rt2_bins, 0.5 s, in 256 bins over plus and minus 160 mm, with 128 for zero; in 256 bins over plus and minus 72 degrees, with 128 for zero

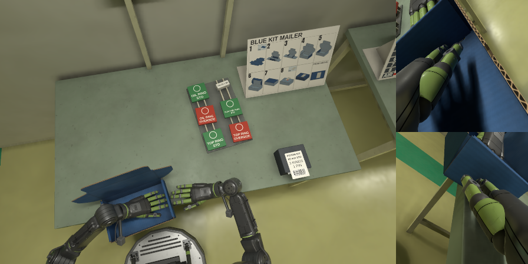R 347 -258 773, 2 35 -94, 9 93 35, 27, tips 55 104 74, 27 144 97, -1 149 106, -17 144 97, -39 123 85. L 340 -45 796, -1 1 -100, -15 99 1, 29, tips 56 -104 75, 29 -146 94, 4 -149 106, -17 -144 98, -40 -123 85. Base. Camera 252 -264 1945, 33 -7 -94, -21 -98 0

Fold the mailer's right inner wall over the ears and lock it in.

0 124 124 127 127 128 126 163 128 128 128 128 128 128 132 130 124 128 128 128 128 128 128 125 142 113 136 128 127 170 128 128 128 126 129 130 129 126 125 128 128 128 128 128 128 128 128 128
